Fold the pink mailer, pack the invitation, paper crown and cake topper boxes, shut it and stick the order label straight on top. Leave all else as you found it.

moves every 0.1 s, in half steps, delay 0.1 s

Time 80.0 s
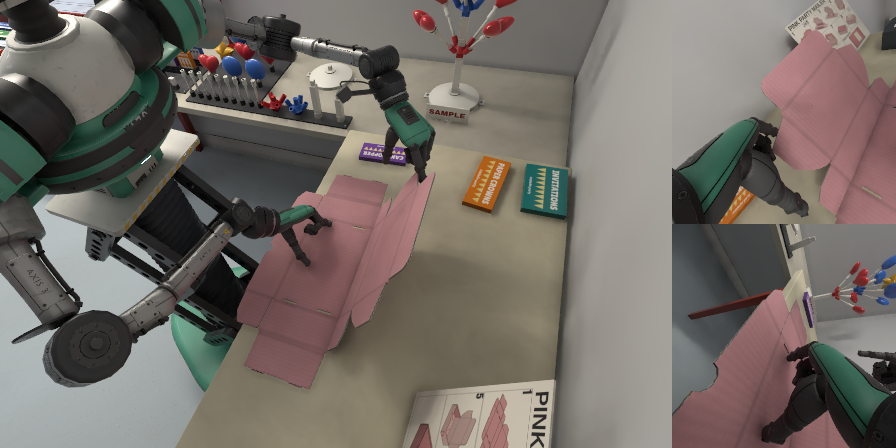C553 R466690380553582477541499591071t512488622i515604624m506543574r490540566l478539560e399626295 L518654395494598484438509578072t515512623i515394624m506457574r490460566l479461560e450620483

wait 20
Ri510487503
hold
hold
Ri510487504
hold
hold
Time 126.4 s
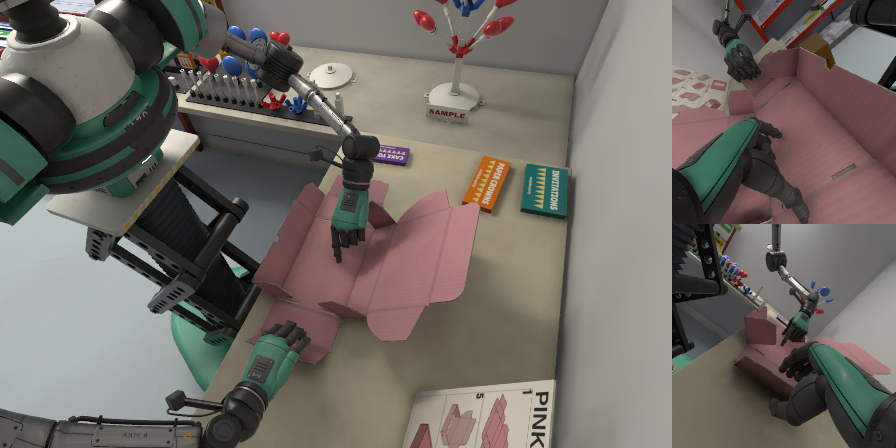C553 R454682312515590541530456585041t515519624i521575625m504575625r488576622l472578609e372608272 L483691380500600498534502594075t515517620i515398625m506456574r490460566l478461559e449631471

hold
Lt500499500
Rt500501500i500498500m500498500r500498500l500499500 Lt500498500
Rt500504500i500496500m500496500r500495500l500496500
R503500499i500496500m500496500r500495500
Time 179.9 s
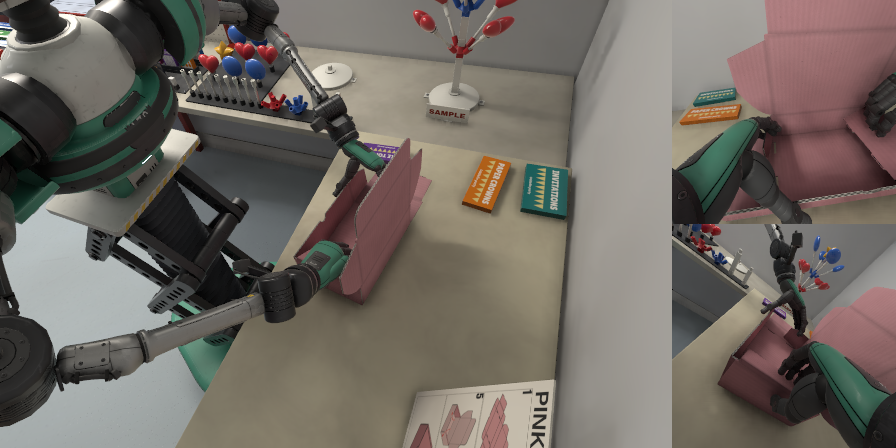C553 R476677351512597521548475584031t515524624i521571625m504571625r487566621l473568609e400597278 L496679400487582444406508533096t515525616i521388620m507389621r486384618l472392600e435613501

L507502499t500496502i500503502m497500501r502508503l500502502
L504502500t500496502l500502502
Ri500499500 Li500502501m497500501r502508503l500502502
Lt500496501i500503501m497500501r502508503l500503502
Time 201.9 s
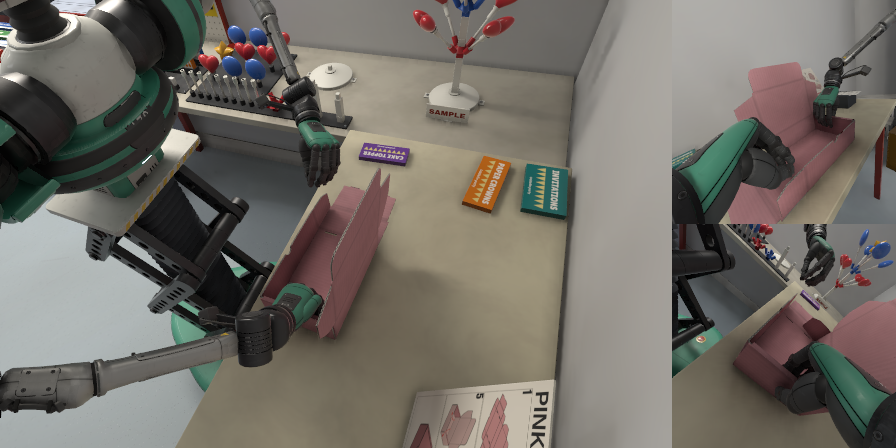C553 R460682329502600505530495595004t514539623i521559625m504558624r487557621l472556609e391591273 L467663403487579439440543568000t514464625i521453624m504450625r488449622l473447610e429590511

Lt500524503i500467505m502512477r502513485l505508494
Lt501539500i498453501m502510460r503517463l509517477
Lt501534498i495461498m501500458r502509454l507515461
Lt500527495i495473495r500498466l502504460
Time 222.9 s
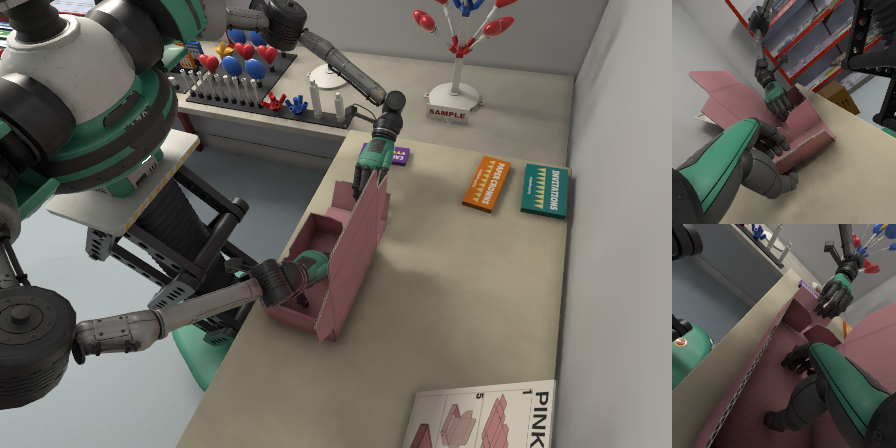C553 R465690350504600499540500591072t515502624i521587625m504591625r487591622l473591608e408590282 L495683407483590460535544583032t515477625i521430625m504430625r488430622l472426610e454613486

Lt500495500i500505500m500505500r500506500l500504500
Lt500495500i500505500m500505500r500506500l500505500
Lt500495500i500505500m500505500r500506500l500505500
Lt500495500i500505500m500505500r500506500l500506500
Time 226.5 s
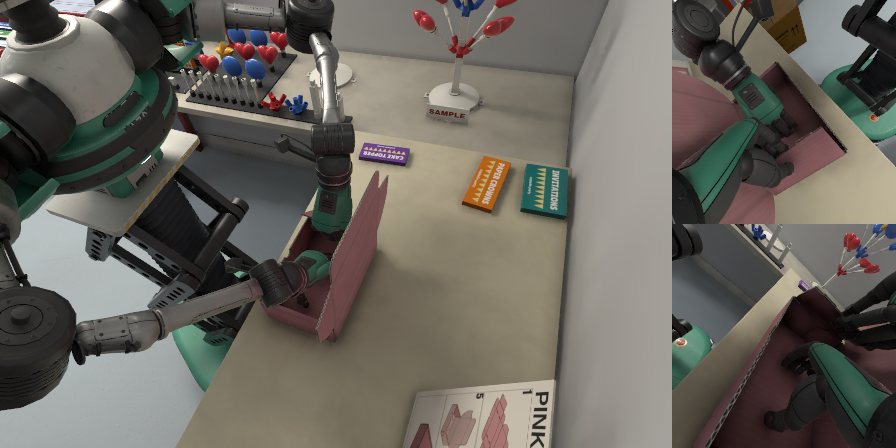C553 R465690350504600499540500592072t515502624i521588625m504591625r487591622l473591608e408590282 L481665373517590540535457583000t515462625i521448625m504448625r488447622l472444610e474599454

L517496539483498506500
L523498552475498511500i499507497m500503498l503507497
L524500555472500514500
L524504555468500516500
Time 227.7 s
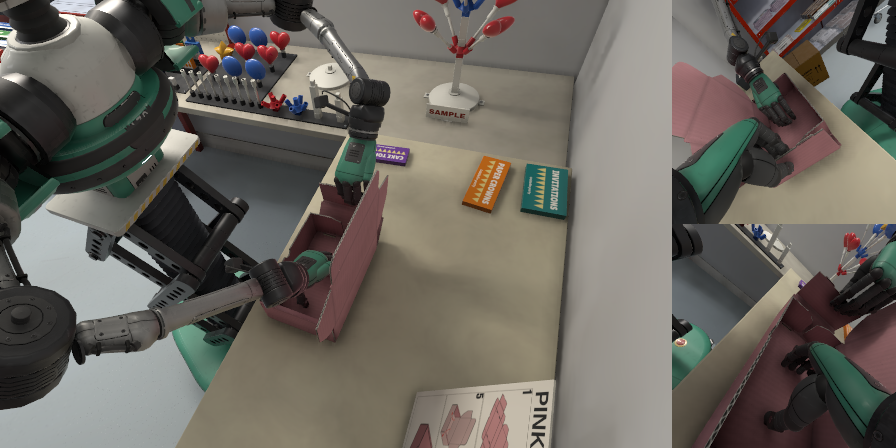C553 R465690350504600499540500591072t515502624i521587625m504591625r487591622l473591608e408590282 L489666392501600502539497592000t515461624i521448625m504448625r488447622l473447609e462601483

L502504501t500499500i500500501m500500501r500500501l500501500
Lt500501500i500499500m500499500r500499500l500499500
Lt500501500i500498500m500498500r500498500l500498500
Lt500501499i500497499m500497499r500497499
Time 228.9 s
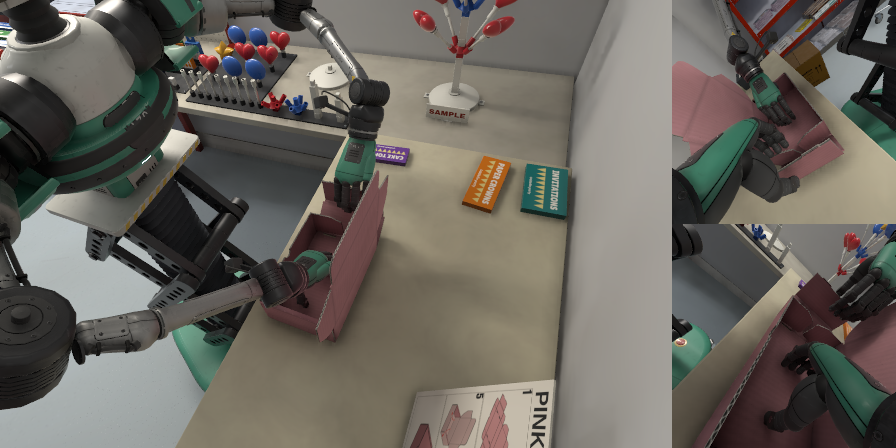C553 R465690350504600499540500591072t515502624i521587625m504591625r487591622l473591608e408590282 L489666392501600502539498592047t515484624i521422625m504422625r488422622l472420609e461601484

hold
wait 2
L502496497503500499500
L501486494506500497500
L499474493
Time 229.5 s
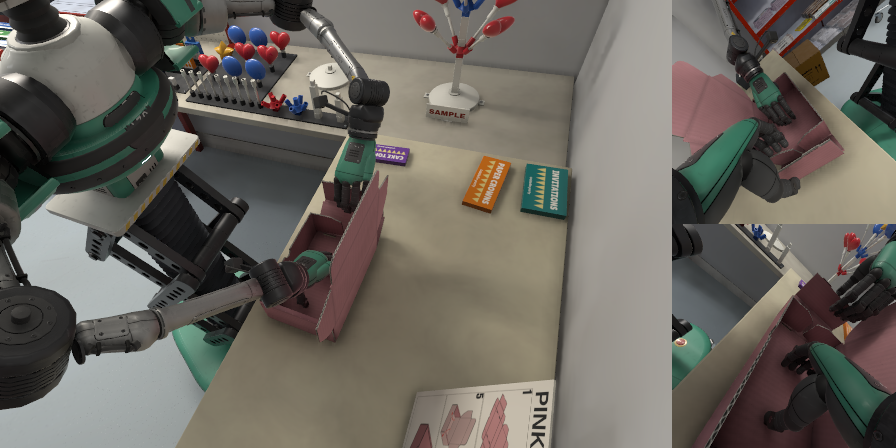C553 R465690350504600499540500591072t515502624i521587625m504591625r487591622l473591608e408590282 L489665392502600504538496592048t515485624i521422625m504422625r488422622l472419609e462600483

L500468496500500500500
L503466499490500506500
L506466506481500510500
L509474512473500512500
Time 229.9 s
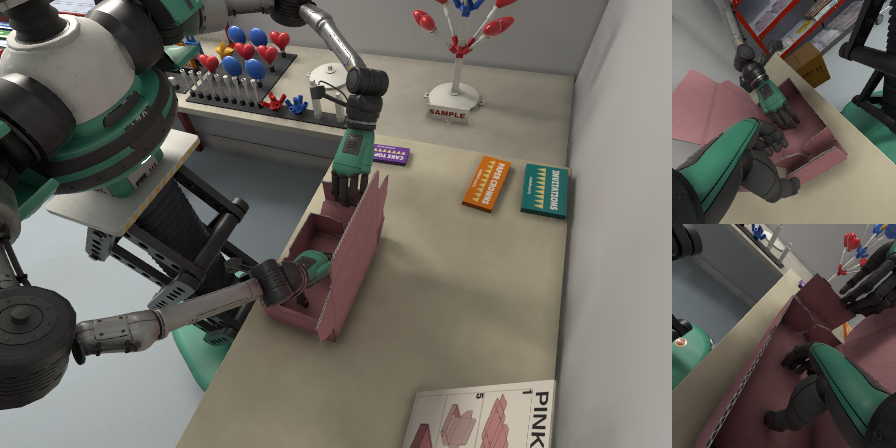C553 R465690350504600499540500591072t515502624i521587625m504591625r487591622l473591608e408590282 L488658392500600498539502592048t515485624i521422625m504422625r488422622l472419609e461598485

L512486520469502515500
L516500529466502515500
L523508541469500515500
L525512549472498514500
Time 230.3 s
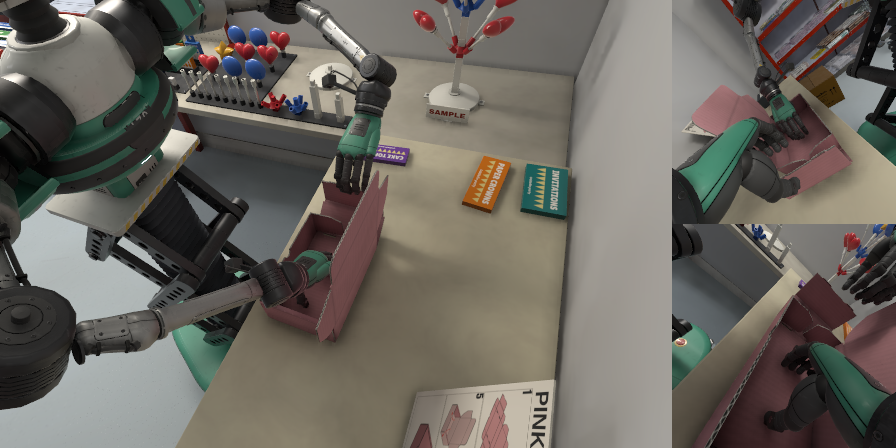C553 R465690350504600499540500591072t515502624i521588625m504591625r487591622l473591608e408590282 L491656397490597476538526589048t515485624i521422625m504422625r488422622l472419609e456600491

L525514549473500512500
L524522543476500510500
L519530531482500508500
L514538524487500507500
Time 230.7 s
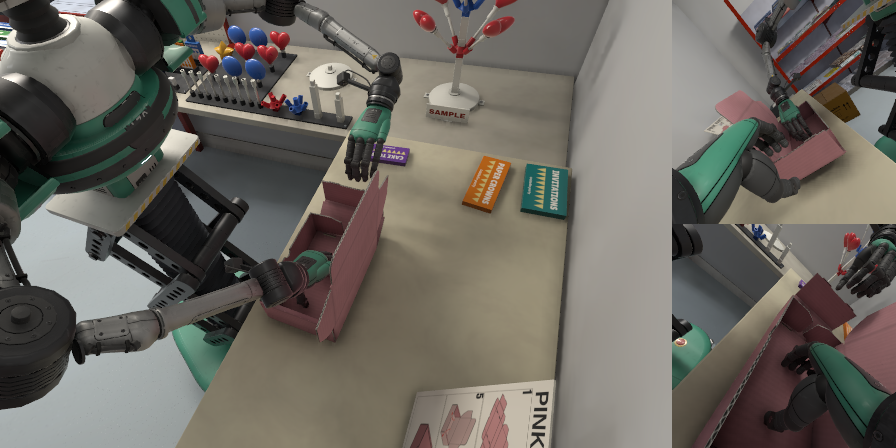C553 R465690350504600499540500591072t515502624i521587625m504591625r487591622l473591608e408590282 L494660405484590460535543583048t515485624i521422625m504422625r488422622l472419609e453602493

L512542520488500505500
L512542520488500505500
L513540519488500505500
L508538509490500506500
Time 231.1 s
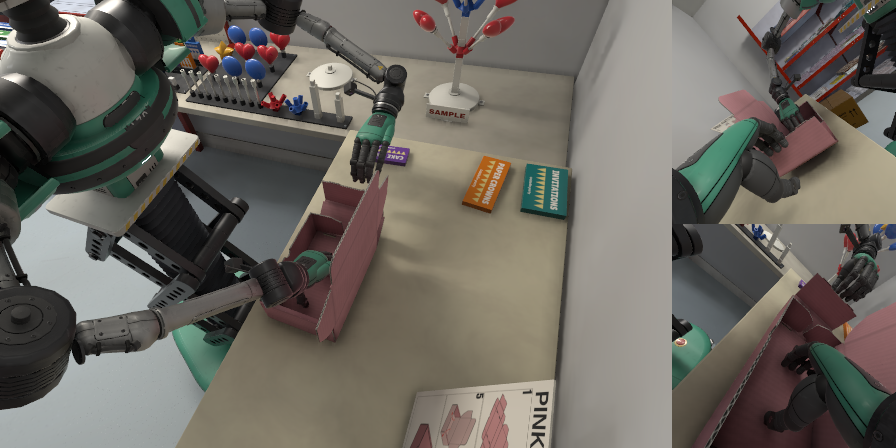C553 R465690350504600499540500591072t515502624i521587625m504591625r487591622l473591608e408590282 L496668409481586453533551579048t515485624i521422625m504422625r488422622l472419609e453607491

L502536497494500503500
L498534487496500503500
L496532482496500503500
L499526486
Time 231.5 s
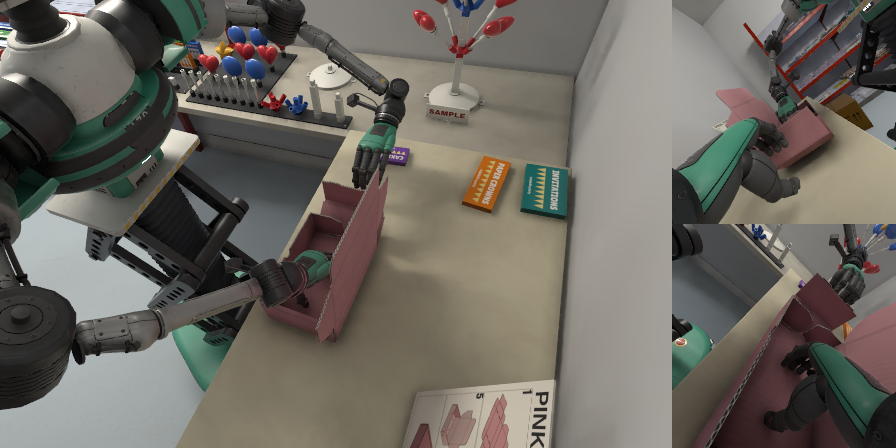C553 R465690350504600499540500591072t515502624i521587625m504591625r487591622l473591608e408590282 L495674408479583449532555577048t515485624i521422625m504422625r488422622l472419609e453612487

L499516493
L502506497500500500500
hold
hold
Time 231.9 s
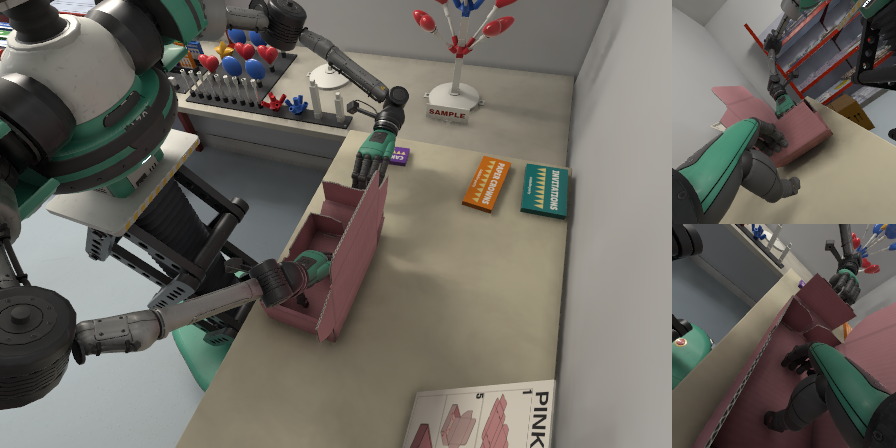C553 R465690350504600499540500591072t515502624i521587625m504591625r487591622l473591608e408590282 L495676407478583448532556576048t515485624i521422625m504422625r488422622l472419609e454613486

L497486489
L490474476
L486472464497500501500
L484478459
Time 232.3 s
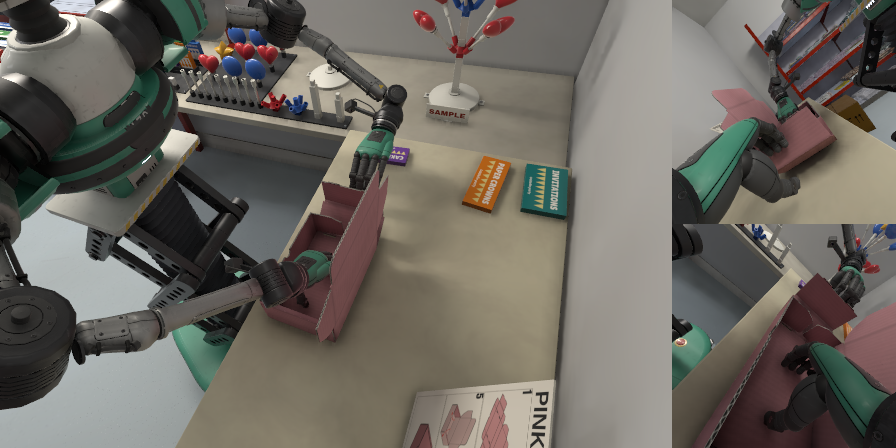C553 R465690350504600499540500591072t515502624i521587625m504591625r487591622l473591608e408590282 L493672403479583448532556576048t515485624i521422625m504422625r488422622l472419609e453612487

L483484456496500503500
L484488454
L483494453496500503500e508502491
L484496452
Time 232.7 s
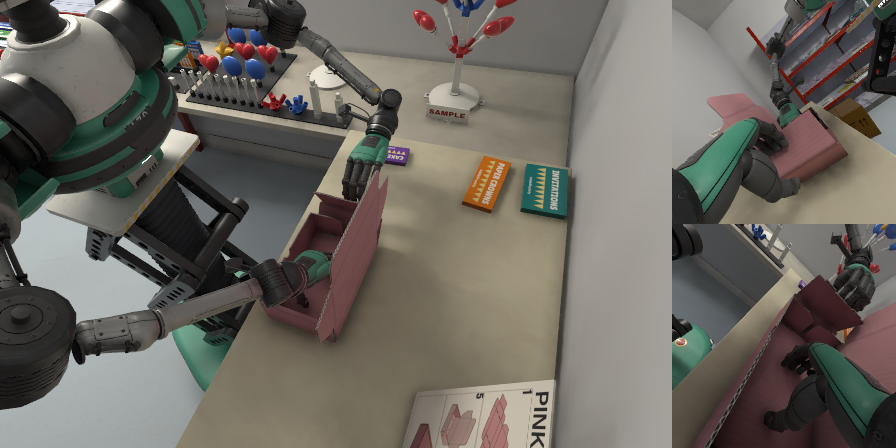C553 R465690350504600499540500591072t515502624i521587625m504591625r487591622l473591608e408590282 L489670394478581446532558575047t515485624i521422625m504422625r488422622l472419609e454612486

L484502452497500501500
L482506451497500501500i500499501
L483514453
L483516456
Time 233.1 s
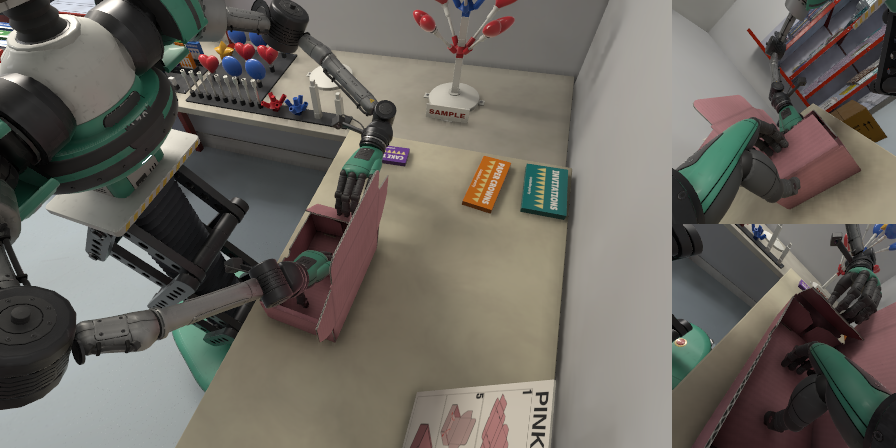C553 R465690350504600499540500591072t515502624i521587625m504591625r487591622l473591608e408590282 L485670384477580445531560574048t515485624i521422626m504422625r488422622l472419609e455614483

L487516465505500498500
L491516475514500496500
L496518482517500494500
L497518485516500493500
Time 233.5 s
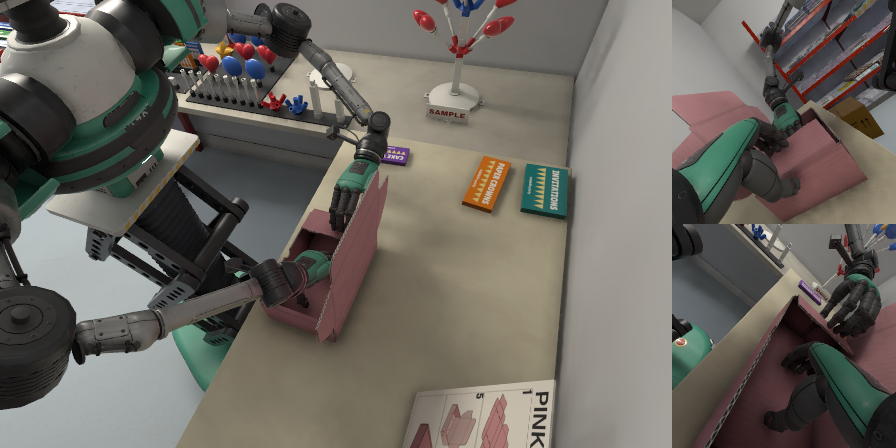C553 R465690350504600499540500591072t515502624i521587625m504591625r487591622l473591608e408590282 L483674379479585451533553578049t515485625i521421626m504421625r488422622l472419609e457615480

L499512490509500496500i500500499
hold
hold
hold
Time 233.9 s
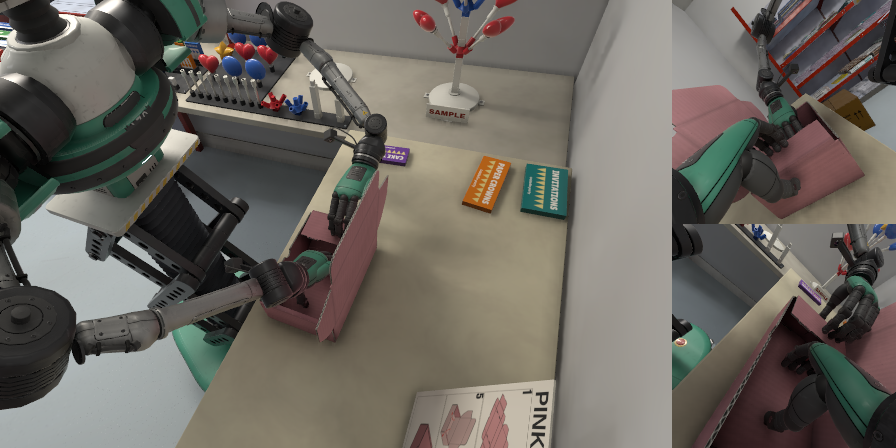C553 R465690350504600499540500591072t515502624i521587625m504591625r487591622l473591608e408590282 L483675378481587454534550580049t515485624i521422625m504421625r488422622l472419609e458614480

L502504497508500498500i500505500r500505500l500504500
L501508494517500494500
L502508492522500489500r500505500l500504500
L501510494525500489500t500494499i500501500m500501500l500503500
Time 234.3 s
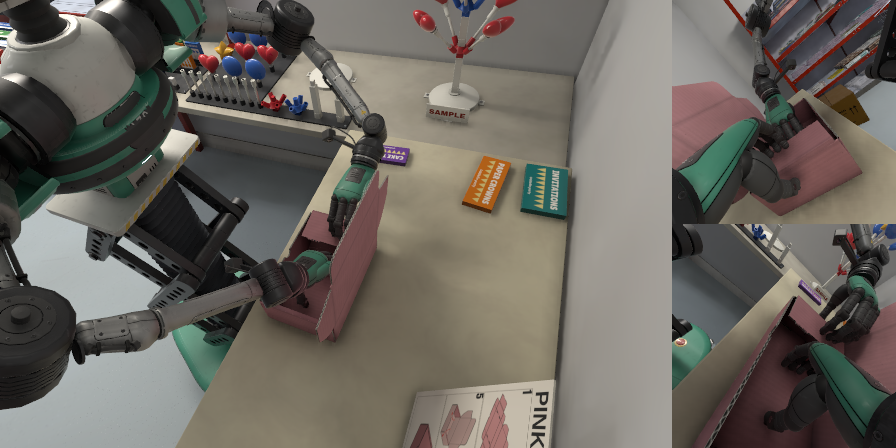C553 R465690350504600499540500591072t515502624i521587625m504591625r487591622l473591608e408590282 L482676378484591462536541584047t515485624i521425625m504422625r488426622l472423609e459612479

L500510496526500490500t500491499i500501500m500502500
L500510496526500490500i500502500r500501500l500502500
L502512497523500492500i500504500m500503500r500502500l500502500
L503514499520500493500t501495500i500504500l500503500
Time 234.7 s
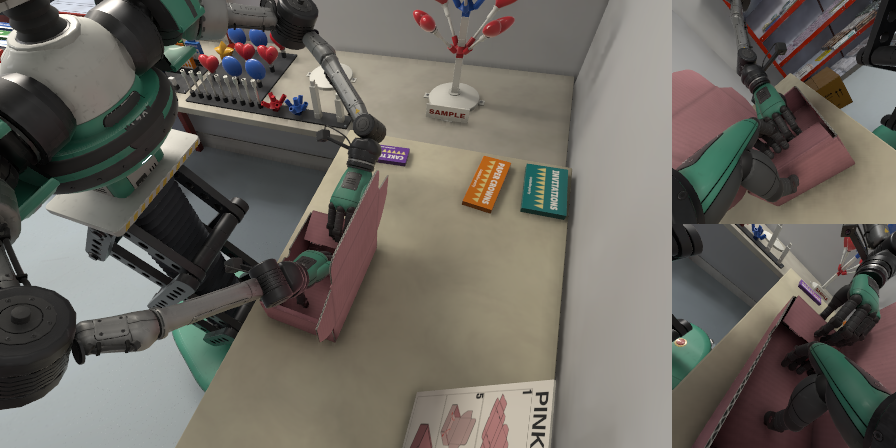C553 R465690350504600499540500591072t515502624i521587625m504591625r487591622l473591608e408590282 L483678378491597479538523590040t515480624i521427625m504424625r488428622l472426609e463607478

L503516499516500493500t501495500i500504500m500503500r500503500
L503514499513500493500t501495500i500504500r500503500l500503500
L503514502512500495500t500495499i500504499m500503499r500503500
L503512502512500495500t500495499i500504499r500503500l501503500
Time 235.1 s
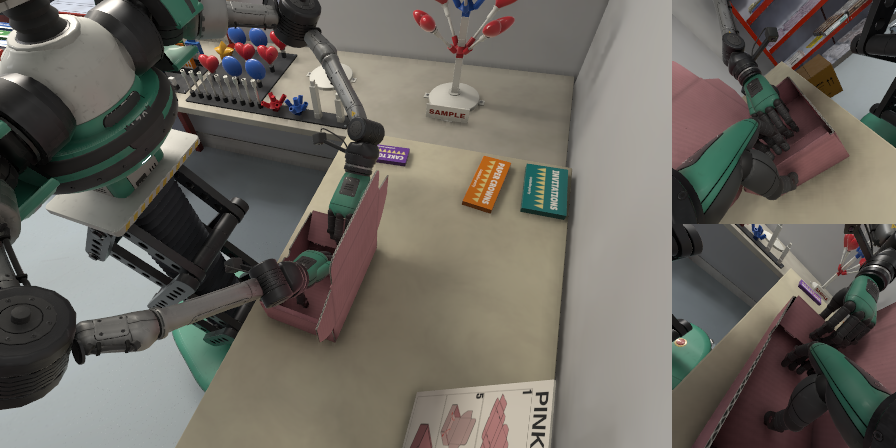C553 R465690350504600499540500591072t515502624i521587625m504591625r487591622l473591608e408590282 L483680379496599488539512591033t515477624i521430625m504427625r488431622l472429609e464606476

L503512502511500497500m500502500
L503510502508500498500
L504510505505500498500t500497500l500501500
L504508505t500496500i500502500m500501500r500501500
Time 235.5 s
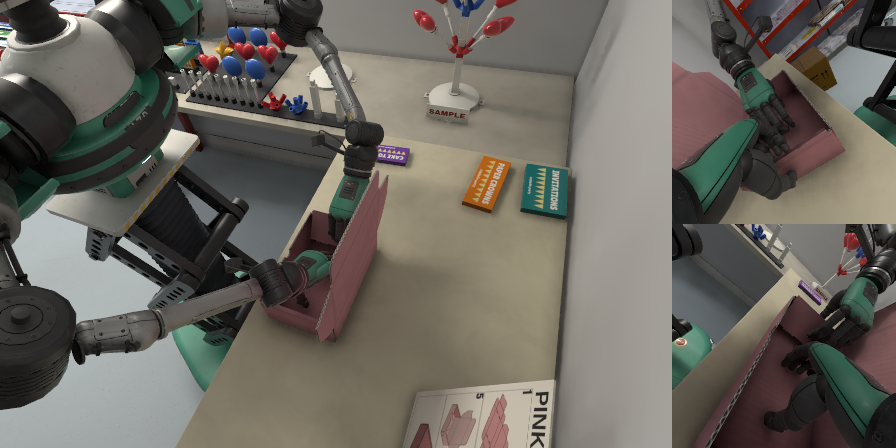C553 R465690350504600499540500591072t515502624i521588625m504591625r487591622l473591608e408590282 L483682380498600494539506592028t515474623i521433624m504429625r488433622l473431609e465605475

L505506503t500496500m500502500l500501500
Ll500502500
Lt500498500i500503500m500502500r500502499
Lt500497500i500504500m500502500l500502500
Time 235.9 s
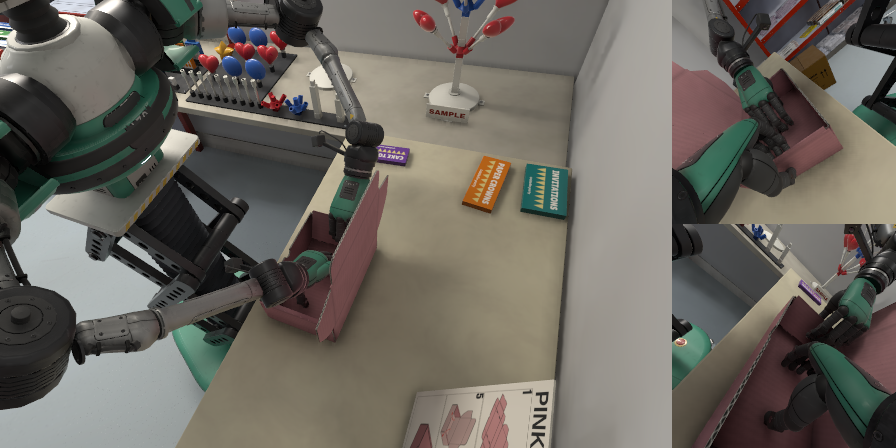C553 R465690350504600499540500591072t515502624i521588625m504591625r487591622l473591608e408590282 L484682380498600494539506592024t515471623i521433625m504431625r488434622l473433609e465605475

Lt500496499m500502500l500502500
R495520497t500507501i500500501m500495501r500491500l499497501 Lt500494498i500505499m500503499r500501500l500502500
R493488496505504498500t500516500i500496501m500492500l500493501 Lt500493498i500506499m500503499l500502500
R490444497511510497500t501527498i500490500m500490499l500494500 Lt500492498i500507499m500503499
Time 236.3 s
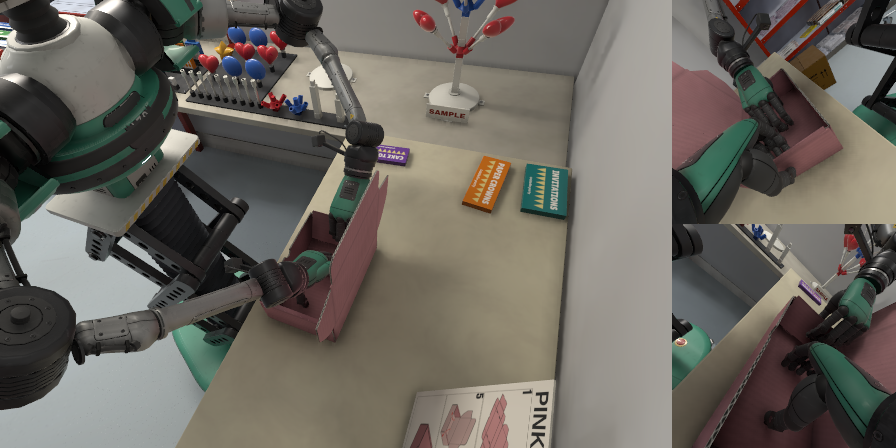C553 R464689350503600499541499591065t514507624i521587626m504587625r487584622l473586610e407590281 L484682380498600494539506592021t516469623i521434625m504433625r488434621l472435609e465605475

R495412502518518492500t503534494i500484499m500490498 Lt500491498i500507499r500502500
R493408505521520491500t502529493i500483498m500489499r500494500l499495498 Lt501490497i499508498
R490428506524522490500t499492502i500499500m500499501r500496500l499502499 Lt501488497i499509498m500503500l500501500
R491442508525524491500t498488505i500500501m500497502r500495500l499497500 Lt501487497m500504500r500503499
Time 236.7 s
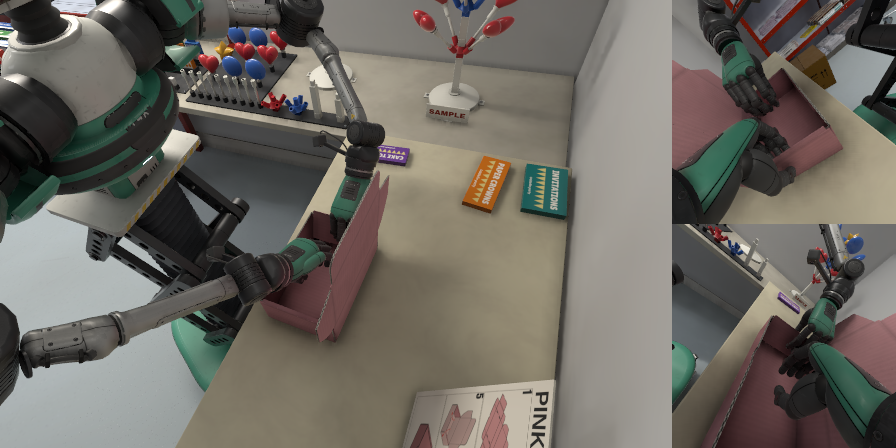C553 R464672351510599512552484584019t517538620i521570624m504575624r487579622l473581609e398581275 L484682380498600495539506592020t515469623i521435625m504434625r488435622l472436609e465605475

R490456510528526491500t498490505i500498501m500497501r500495500l500494500 Lt501486496i500510497m500504499
R490464513526526490500i500496500r500495500l500494500e494454499 Lt501484495i500511497m500504499l500502500
R493480508517518494500t500504500i500495500m500495500r500495500l500494500e506466506 Lt502483495i500512497m500505499
Rt500505500i500495500m500495500r500495500l500494500e503482502 Lt502481494
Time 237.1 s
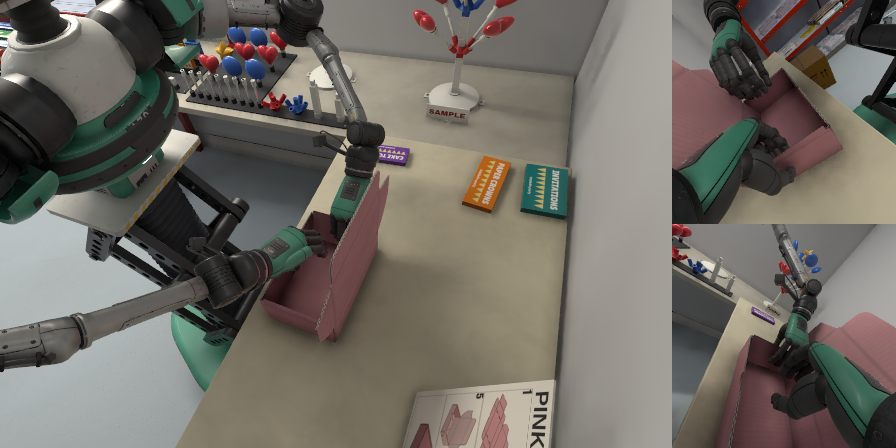C553 R462665353520595526564468570027t515528625i521569625m504572625r487573622l472576609e396574274 L484682380498600495539506592018t515468623i521436625m504435625r488436621l472438609e465605475

R500502500m500495500r500495500 Lt502480493i499513496m500505498
Rt500504500i500495500m500495500r500495500l500495500
Rt500505500i500495500m500495500r500495500l500495500 L500500500t502479492i499514495m500506498
Rt500505500i500495500m500495500r500495500l500495500 Lt502478492i499515495r500502500
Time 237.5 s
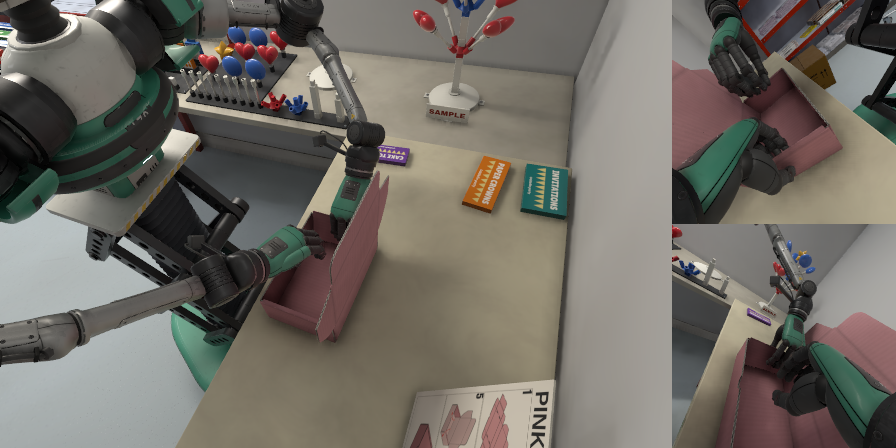C553 R462665353520595526564468570016t515533625i521563625m504566625r487567622l472569609e396574274 L484682380498600495539506592017t515467623i521436625m504435625r488436621l472439609e465605475

Rt500505500i500495500m500495500r500495500l500495500 Lt502477492i499516495
Rt500505500i500495500m500495500r500495500l500495500 Lt503476491m500507498r500503499
Rt500505500i500495500m500495500r500495500l500495500 Lt503475490i500517494r500504499
Rt500505500i500494500m500495500r500494500l500495500
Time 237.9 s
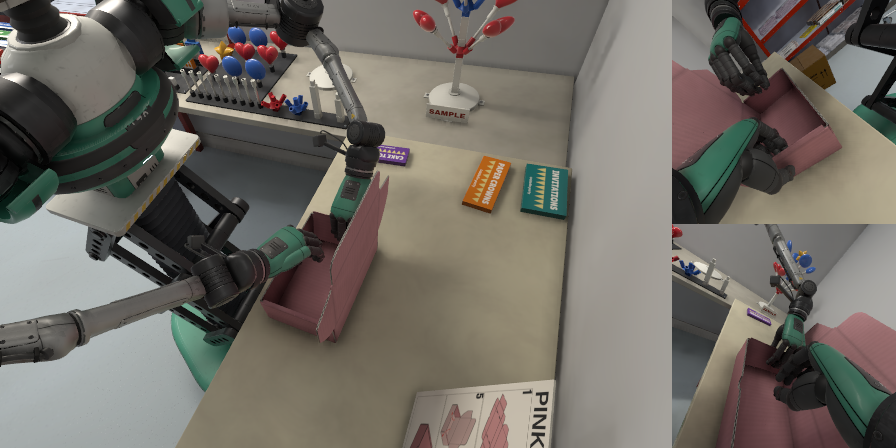C553 R462665353519595526564468570003t515539625i521557626m504559625r487561622l472563609e396574274 L484682380498600495539506592016t515466623i521436626m504435626r487436621l472439609e465605475

Ri500494500m500495500r500494500l500495500 Lt503474489i500518493m501508497
R498498503503504499500i500495500m500495500r500494500l500495500
R496490507509516500500m500495499r500494500l500495500e518470513
R494482510512528502500t501508497i500494498m500498499l500495500e515466511 L497500501
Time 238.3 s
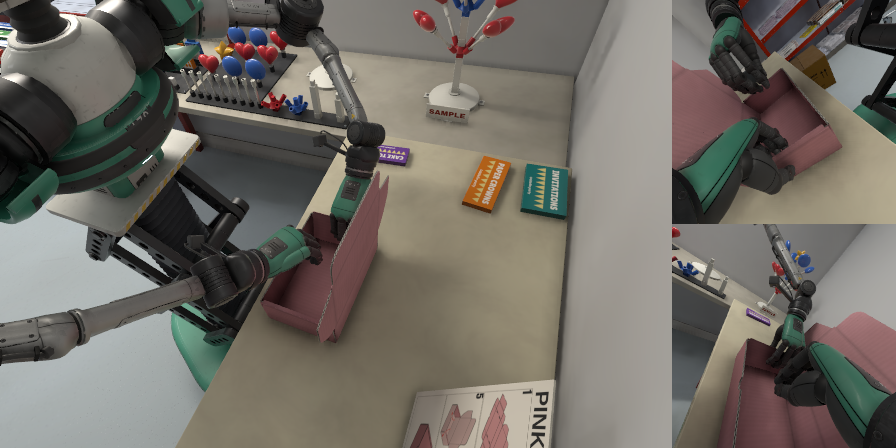C553 R462664354521594528567466566000t515541625i521553626m504553625r487553622l472556609e397572275 L484682380498600495539506592015t516466623i522437625m504436625r487437622l472439609e465605475

R496486511513536505500t502519493i499489496m500496498e509486508
R495492513512538507500t502519492i499489495e509498505
R495496513512538507500t501511496i499493497m500499499e514504508
R493498512511538509500t501502499i500497499m500501500e514510508
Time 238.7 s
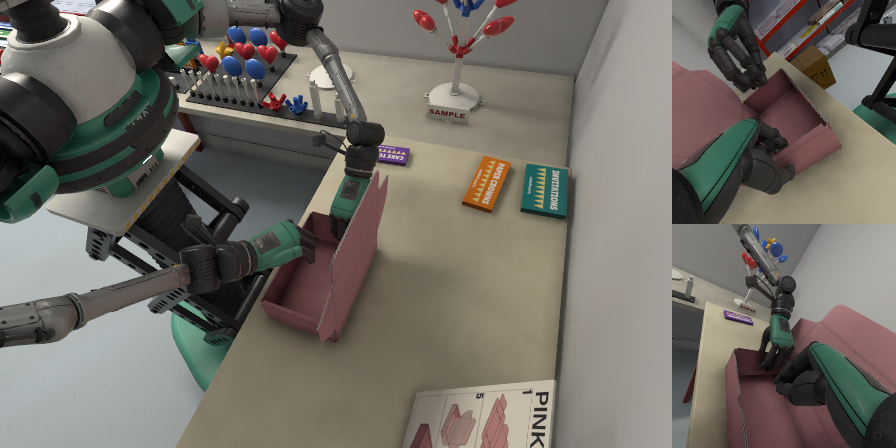C553 R461662356525592530582464543000t514545624i522552626m504552625r487551622l472553609e399570276 L484682380498600495539506592015t516466623i522437625m504436625r487437622l472439609e465605475

R495498513511538509500e508522502
R497498514511536509500e505526498
R497500514511536509500e510534503
R496498516509536508500e511536504
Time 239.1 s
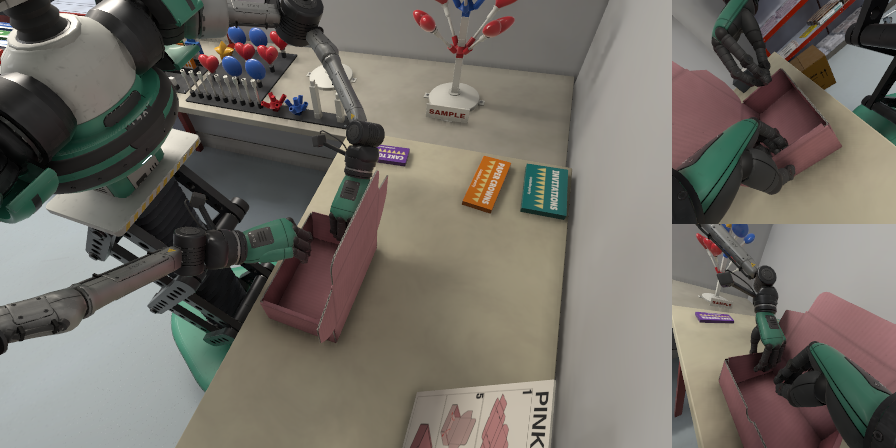C553 R461662359527591531593467518000t514544624i522553626m504553625r487551622l472553609e401574277 L484682380498600495539506592015t516466623i522437625m504436625r487437622l472439609e465605475

R497498517509536512500e511538504
R497498517508536514500e516538509
R499502518507536516500e521538512
R498502520507536516500 Li498519493
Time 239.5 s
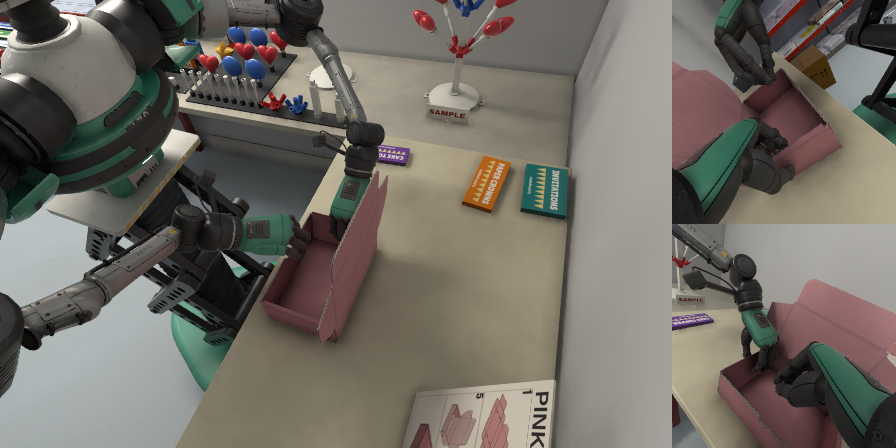C553 R460661362526592529597475492000t514544624i522553626m504553625r487551622l472553609e404582278 L484682380498600495539506592015t516466623i522437625m504436625r487437622l472439609e465605475

R498502520509536517500
R498500520509536517500
R499500518507536516500
R502502522507532513500e538516531
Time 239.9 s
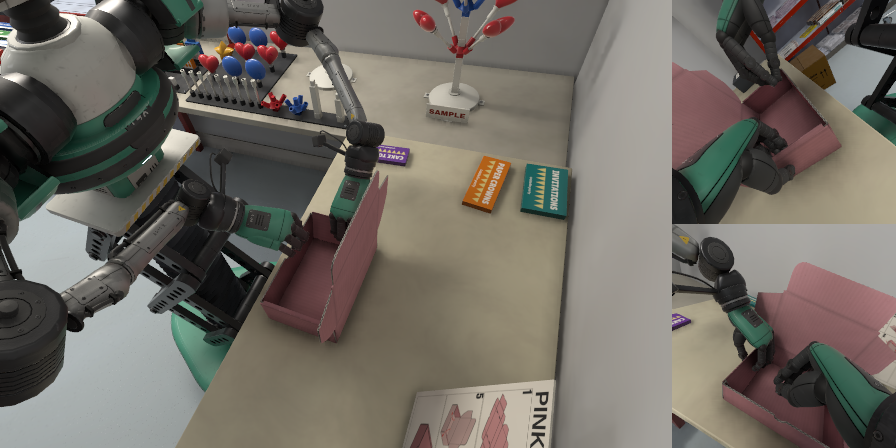C553 R460662366522593528593488467000t514544624i522553626m504553625r487551622l472553609e410587284 L484682380498600495539506592015t515466623i520437625m504436625r487437622l472439609e465605475

R509508528505520507500
R519512536
R524514539
R524514539
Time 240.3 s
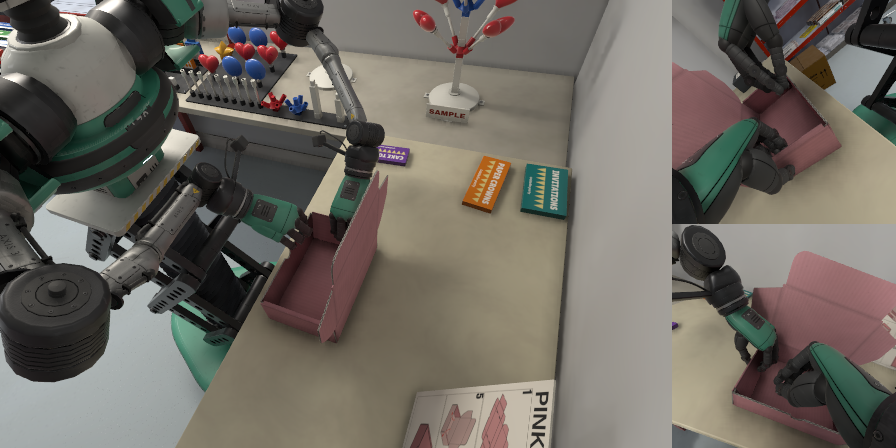C553 R463664373522594528590492458000t514544624i522552626m504553625r487551622l472553609e417591291 L484682380498600495539506592015t516466623i520437625m504436625r487437622l472439609e465605475

R524514539e531512538 Lt502476490
R524514539
R523514541500500500500
R520512539
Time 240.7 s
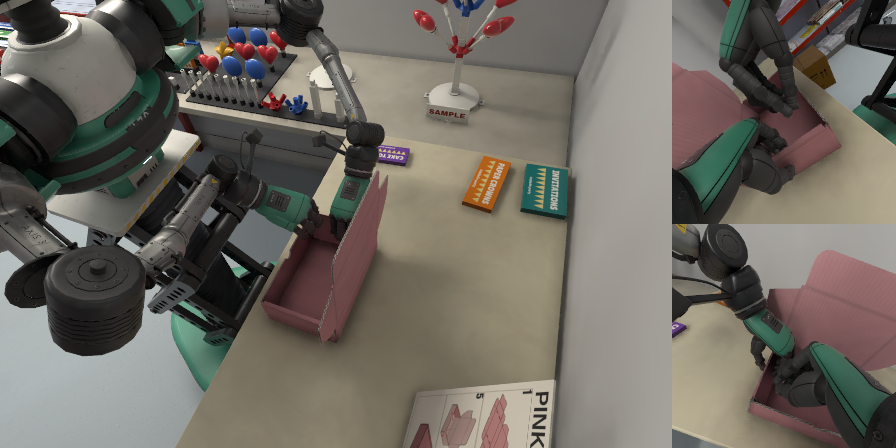C553 R468667381522594528590491458000t514544624i522552626m504553625r487551622l472553609e423594299 L484682380498600495539506592015t515466623i520437625m504436625r487437622l472439609e465605475

R511508525
hold
hold
hold
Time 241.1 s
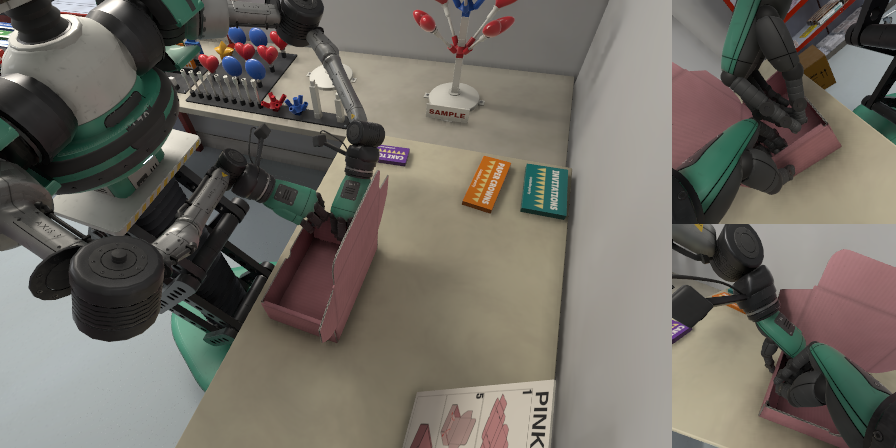C553 R469668384522594528590491458000t514544624i522552626m504553625r487551622l472553609e425596302 L484682380498600495539506592015t515466623i520437625m504436625r487437622l472439609e465605475

hold
hold
L496498503501500498500
Rt500503498
hold
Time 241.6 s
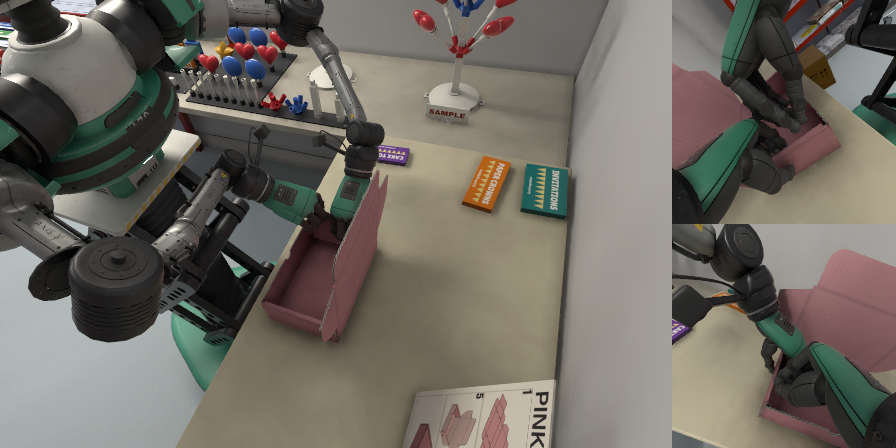C553 R469668384522593528590491458000t514543624i522552626m504552624r487551622l472553609e425596301 L484682381498600495539505592015t515466623i520437625m504436625r487437621l472439609e465605475

L498500499500500500500
hold
hold
R502508501500498500500 Lt501482493i500516494m500506497r501501500
R503520502500494500500 Lt500486496i500514495m500505498
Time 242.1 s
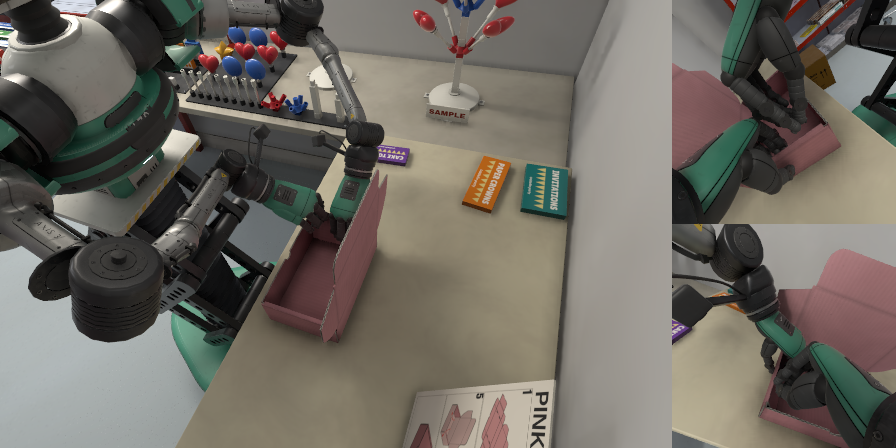C553 R469668384522593528590491458000t514543623i522552626m504552624r487551622l472553609e424596302 L484682381497600495538505592014t515466623i520437625m504436625r487437621l472439609e465605475

R502526501t501504499e501504503 Lt500489497i500512496m500504498
R503522499 Lt499491497i500510496m500503498r500501500
R503516499 Lt500492498i500509497m500502499
R501518498 Lt499493498i500508497
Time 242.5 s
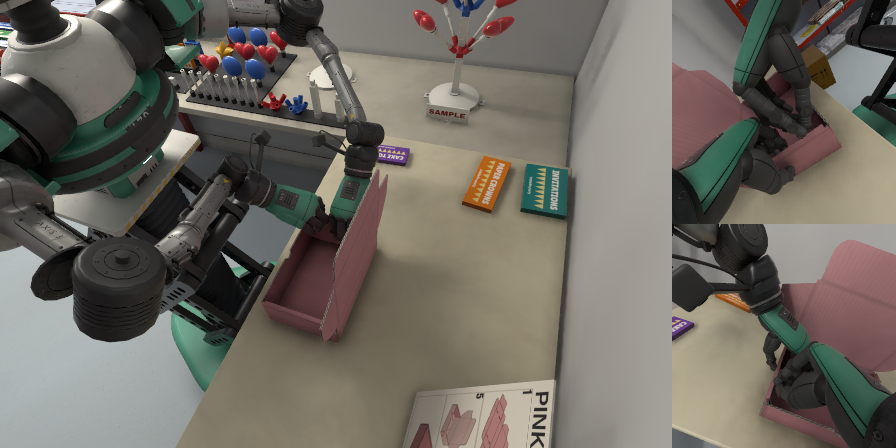C553 R469671384522593529591490460000t514543624i522551626m504551624r487551622l472553609e424597302 L484682381497600495538505592016t515467624i521437625m504437625r488437622l472439609e465605475

R501522498 Lt499494498i500507498m500501500
R501526498 L499500502i500506498
R501528498t501504499
Lt500494499
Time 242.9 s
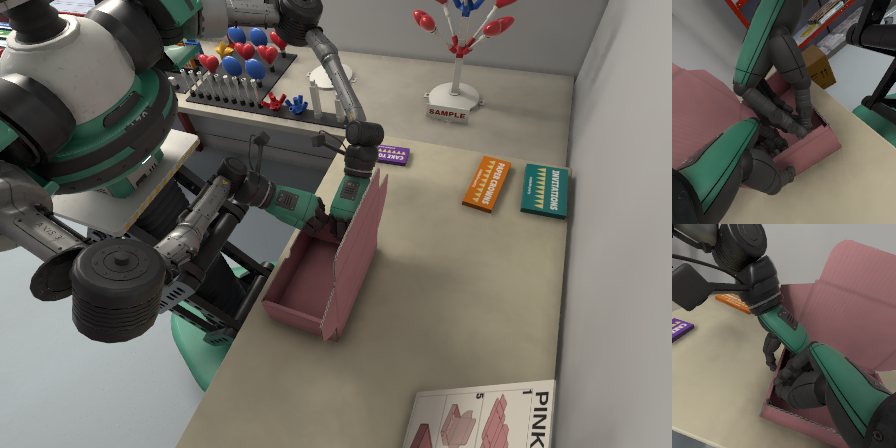C553 R469671384524593529591489460000t514542624i522551626m504551624r487551622l472553609e424598302 L484682381497600495538505592016t515468624i521437625m504436625r488437622l472439609e465605475

hold
Ll500501500
hold
Lr500502499
hold
R500528496i500499500 Lr500501500
hold
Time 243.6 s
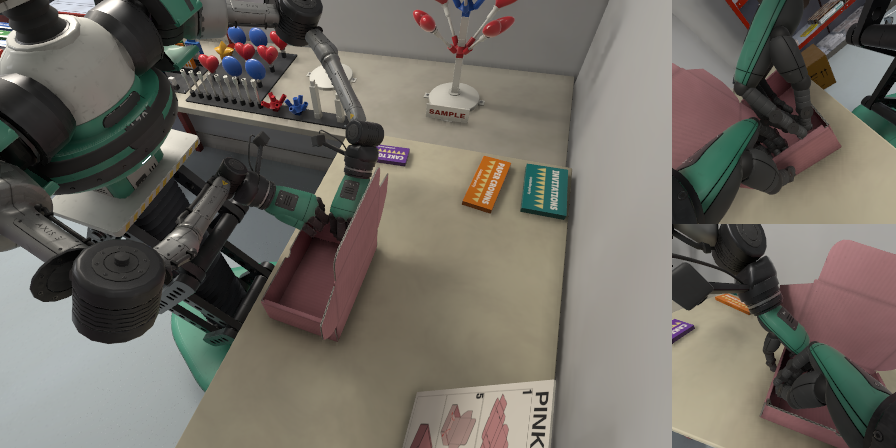C553 R469672384524593529591489460000t514542624i522550626m504551624r487551622l472553609e424598302 L484682381497600495538505592016t515468624i521438625m504437625r488438621l472440609e465605475

R499528493
R498528492t500504499
R499530490i499500500
R499530493498500508500
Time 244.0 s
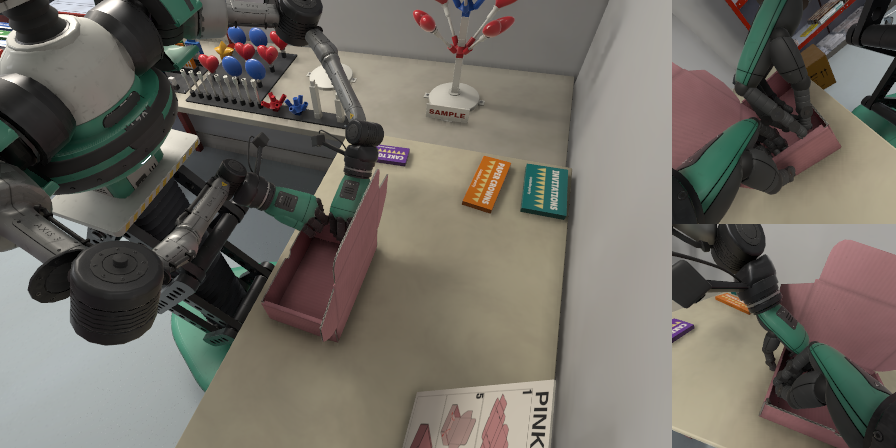C553 R469672383524593529591489460000t514542624i523550626m504551624r487551622l472553609e424598301 L483682381498600495538505592015t515468624i521438625m504437625r488438622l472440609e465605475

R499530493t500503499
Lt501493498i500505499m500501500r500502499l500501500
R502506501t501503498i500499499 Lt501494499i500504500r500501500
Lt501493498
